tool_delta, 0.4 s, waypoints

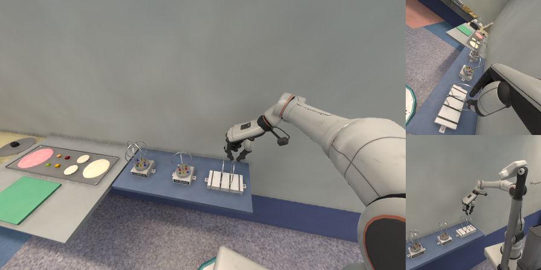R 148 475 421, 0 100 -1, -96 0 28, 0, tips 21 51 177, 23 82 178, 9 62 106, -14 56 93, -31 56 84. Base. Camera 691, 0 63 78, 100 0 0

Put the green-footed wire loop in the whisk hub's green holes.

R500498519500500500500t500505500i500496500m500500500r500500500l501500501 B500500500
